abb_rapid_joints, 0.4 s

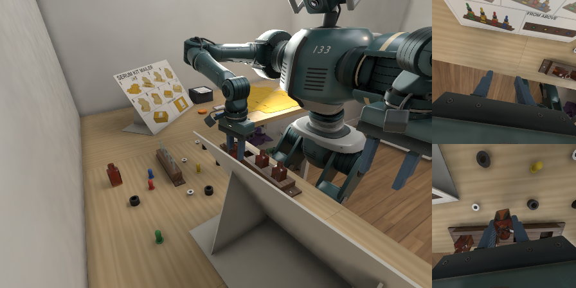R joints 97 15 -103 106 -87 77 -100, 375 5 78, 1 0 -100, 18 -98 0, 33. L joints 93 92 -74 132 102 -104 42, 292 362 193, 1 0 -100, 0 -100 0, 47. Torso joints 363. Base. Camera 708 501 454, -41 -77 -49, -87 49 -4
T_ROB_R: MoveAbsJ [97.2,14.5,-103.4,105.7,-86.8,76.9,-100.1], vmax, fine, tool0;
T_ROB_R: g_MoveTo 33.3;
T_ROB_L: MoveAbsJ [92.7,91.6,-73.8,131.6,102.3,-103.8,41.8], vmax, fine, tool0;
T_ROB_L: g_MoveTo 47.4;
Set_torso [363.3];
Set_base [0.0,0.0,0.0];

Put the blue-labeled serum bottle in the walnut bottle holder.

T_ROB_R: MoveAbsJ [102.5,29.4,-104.2,124.5,-85.6,77.1,-90.4], vmax, fine, tool0;
T_ROB_R: g_MoveTo 24.2;
T_ROB_L: MoveAbsJ [92.9,91.4,-73.6,131.5,102.6,-104.1,41.8], vmax, fine, tool0;
Set_torso [361.5];
